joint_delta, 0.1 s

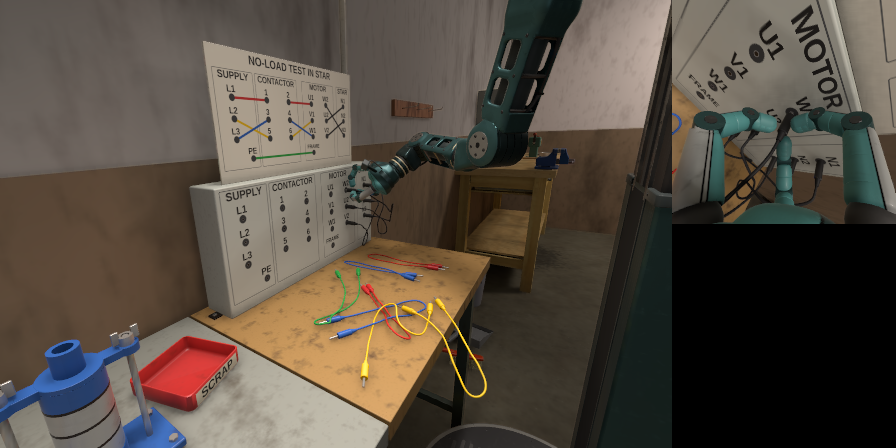R joints 37 9 86 51 -87 2, 555 -154 214, 91 0 -41, 21 -86 47, 20, tips 0 -18 136, 15 9 136, -16 9 136. Torso joints 809. Base. Camera 45 667 381, 55 -79 -27, -82 -57 -4

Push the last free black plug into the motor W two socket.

R517472500532532455491t500504501i497498501m503498501
